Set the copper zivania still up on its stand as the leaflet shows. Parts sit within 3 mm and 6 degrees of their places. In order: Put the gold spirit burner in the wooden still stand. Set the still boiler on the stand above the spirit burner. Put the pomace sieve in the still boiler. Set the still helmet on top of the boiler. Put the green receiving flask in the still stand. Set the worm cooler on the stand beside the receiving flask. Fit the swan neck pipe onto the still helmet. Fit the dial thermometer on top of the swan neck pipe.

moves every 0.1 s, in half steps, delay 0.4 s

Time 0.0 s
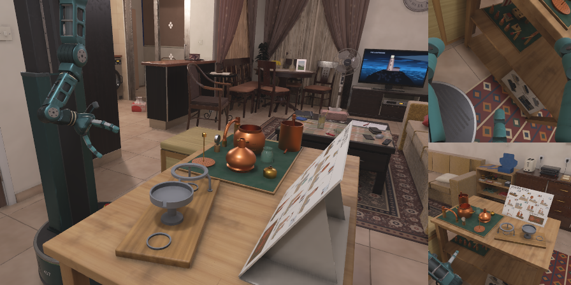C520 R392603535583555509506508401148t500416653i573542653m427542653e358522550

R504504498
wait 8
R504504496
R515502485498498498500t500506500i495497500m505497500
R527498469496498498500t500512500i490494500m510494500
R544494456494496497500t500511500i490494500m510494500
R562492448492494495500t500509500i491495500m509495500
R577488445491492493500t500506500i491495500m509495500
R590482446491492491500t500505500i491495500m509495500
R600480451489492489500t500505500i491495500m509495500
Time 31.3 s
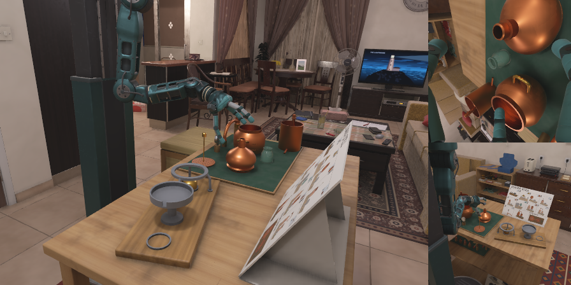C520 R526578514562577483451555567145t500419653i570540653m430541653e414552529

R510496571487482529500
R509498578486480525500
R507504576489482515500
R504514564494484505500
R505526534
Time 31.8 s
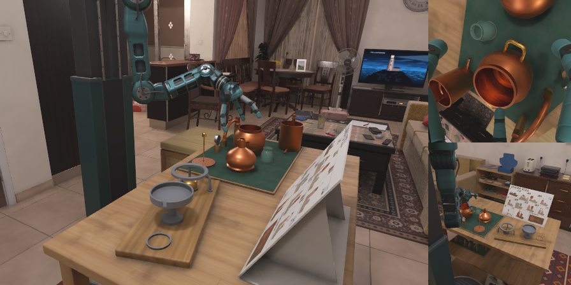C520 R530577533540590483426543552145t500419653i570540653m430541653e431552531

R509528507
R508520495500498500500
R503508494
hold
hold
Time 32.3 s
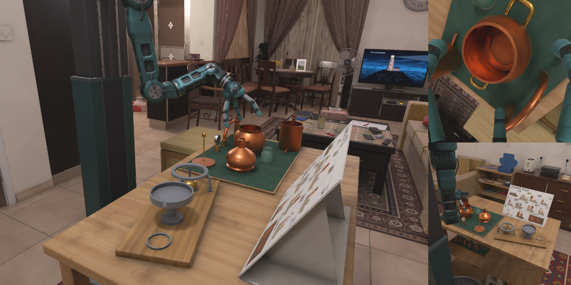C520 R531580546536591481418540541145t500419653i570540653m430541653e436552534

hold
hold
hold
R497500494
hold
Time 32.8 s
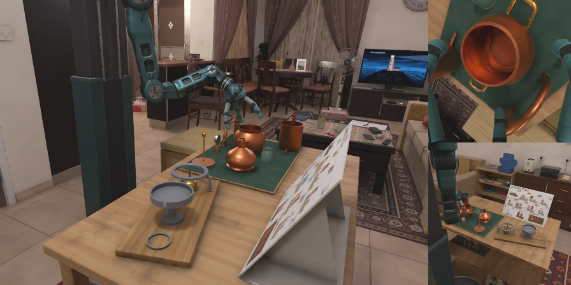C520 R532582546536591481418540540145t500419653i570540653m430541653e436552534

hold
hold
hold
Rt500499500i501501500
Rt500498500i502501500m498501500
Rt500497500i503502500
Rm498501500
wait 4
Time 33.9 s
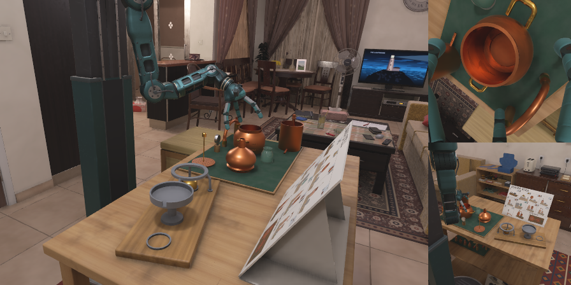C520 R532581546536591481418540541148t500416653i573542652m427542653e436552534

R503512494t500502500i499499500m501500500
R509526491502502500500t500508502i490494503m509495503
R515538489t500502500i498499500m502499500
R519546488t500505501i494496502m506496502
R519546488t500512502i484491503m516491503
R515542489t500501500i499499500m501499500
R509532491t500505501i492495501m508496501
R505524492t500493497i510506496m490506496
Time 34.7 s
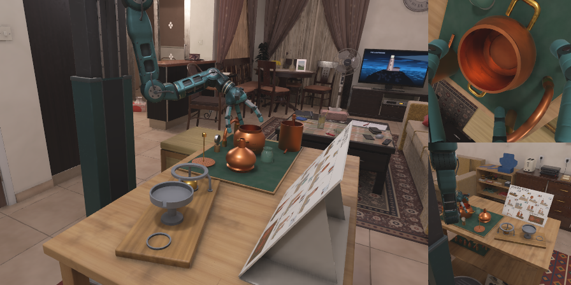C520 R534587545536592482418540542141t500420653i568539654m432539654e437552534

R503512494t500493498i508505497
Rt500492498i509505497m491505497
Rt500498500i503502499m496502499
Rt500501500m499500500
hold
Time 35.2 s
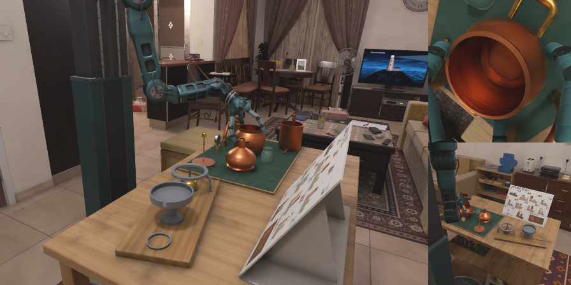C520 R538595543536592482418540541130t500424654i563536655m437536655e439551534

Rt500501500i499500500
Rt500506500i495497500m505497500
hold
Ri495497500m504497500
Rt500502500i495497500m504498500
Rt500502500i495497500m504497500
Rt500502500i495497500m504497500
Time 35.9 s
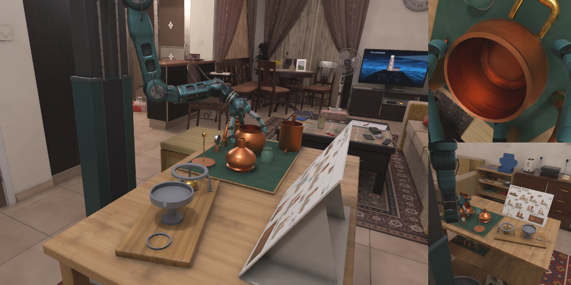C520 R538596543536592482418540542139t500422652i567539652m432539653e439551534

Rt500498500i499500500m504497500
Rt500504501i493496501m507496501
Rt500516503i479488502m520489502
Rt500527502i466480499m533481500
Rt500528501i463479498m536479498
Rt500527501
Ri463479498
hold
Rm536480498
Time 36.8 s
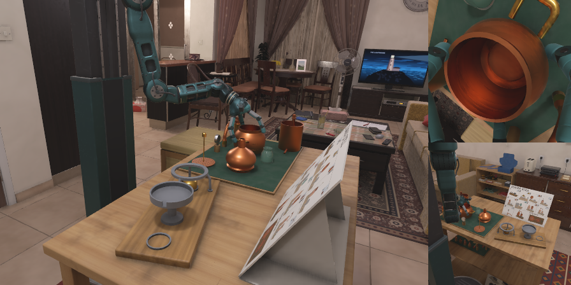C520 R538596543536592482418540542125t500428653i561535652m440535653e439551534

R498494496
R498478496
R500456496500500498500
R497438494500502498500
R488422483500508498500
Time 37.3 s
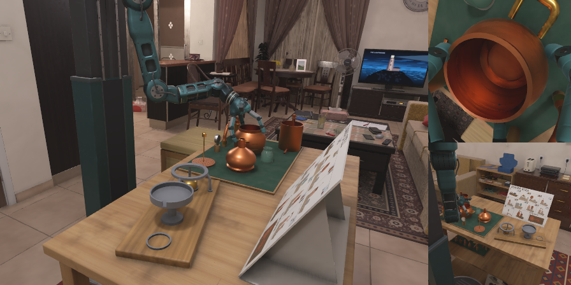C520 R538596543535592482418540542124t500428653i560535653m439535653e439551534

R479410464500518498500i463480497m537480498
R469412446500528500500i463480497m537480498
R462416435500534500500i463480497m537480498
R457426425500538500500i463481497m537480498
R452438416500538500500i463481497m537480498
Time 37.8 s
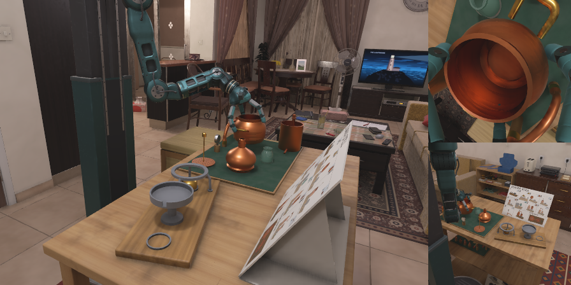C520 R536581541535591480420540545124t500428653i560535653m439535653e439551535

R448454408500538500500i463481497m537480498
R445468402500538500500i463481497m537480498
R443484399498538500500i462481497m537480498
R443498399498538500500i462481497m537480498
R441508399500538502500i462481497m537481498
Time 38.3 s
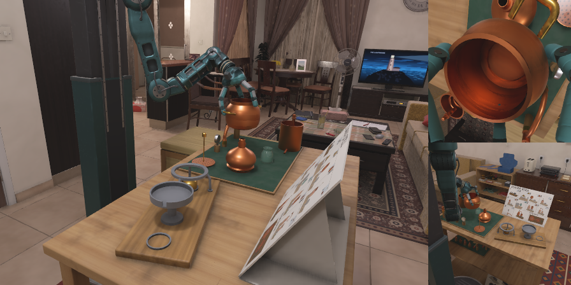C520 R526562522528592471438540568124t500428653i560535652m439535653e442551534

R443516401500538502500i462482497m538481498
R445520400498538500500i462482497m538481498
R443522401498538500500i462482497m538481498
R443520401498538500500i462482497m538481498
R445518400498536500500i462482497m538481498
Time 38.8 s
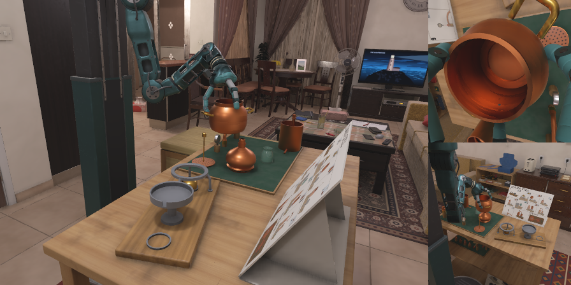C520 R510560496516592464465539585124t500428653i560535652m439535653e439552529

R445516400500536500500i462482497m538481498
R445516398500536500500i462482497m538481498
R450518406498532502500i462483497m538481498
R457522421498524502500i462483497m538481498
R471528446498514500500i462483497m538481498
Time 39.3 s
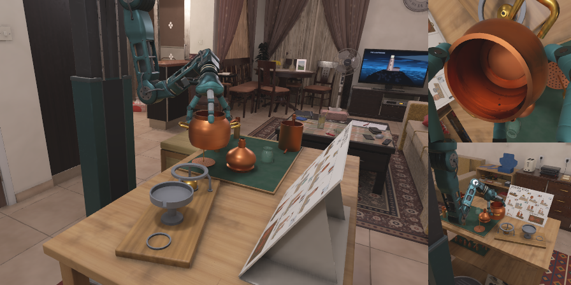C520 R494566467502592461500539592124t500428653i560535652m439535653e437552524

R486534475498506500500i461483497m538481498
R495526492i461483497m538482498
R500512498i461483497m538482498
Ri461483497m538482498
Ri461484497m538482498
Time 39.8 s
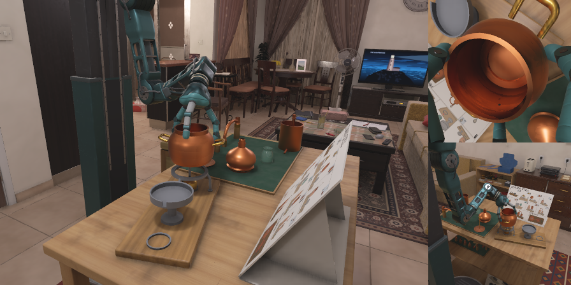C520 R484572450494592461517539590124t500428653i560535652m439535653e439551520

Ri461484497m538482498
Ri461484497m539482498
Ri461484497m539482498
R500500500i461484497m539482498
Ri461484497m539482498
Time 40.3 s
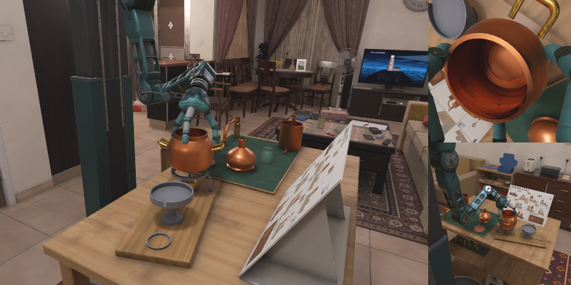C520 R484574450494592461517540590124t500428653i560535652m439535653e438551520

Ri461484498m539482498
Ri461484498m539482498
Ri461484498m539482498
R498500498i460484498m539482498
R496508498502502500500t500525502i460484498m539482498
R496514498i460485498m539482498
R498516498i460485497m540482497
R498514498500500502500i460485497m540482497
R498512498i460485497m540482497
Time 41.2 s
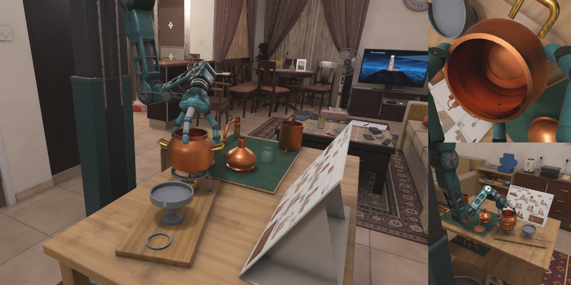C520 R484574450494592461517540590124t500428653i560535653m439535653e437551520

R500510498i460485497m540482497
R500510498i460485497m540482497
R498510498i460485497m540482497
R498506498i460485497m540482497
Rt500525501i460485497m540482497
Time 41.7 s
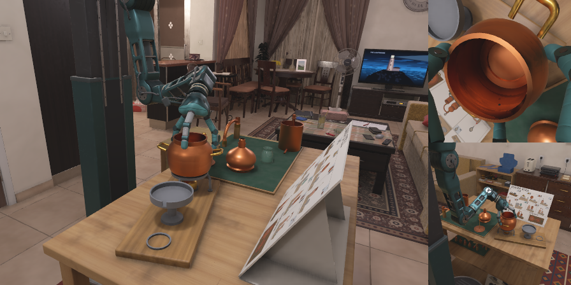C520 R484578451492592462518539590125t500428653i560535653m439535653e437551521

Ri460485497m540482497
Ri460485497m540482497
R500506498t500518502i471487500m531486500
R500506498500500500500t500506501i490496501m510495501
Rt500499500i501500500m499500500
Rt500499500m499501500
Rt500499500i501501500m499501500
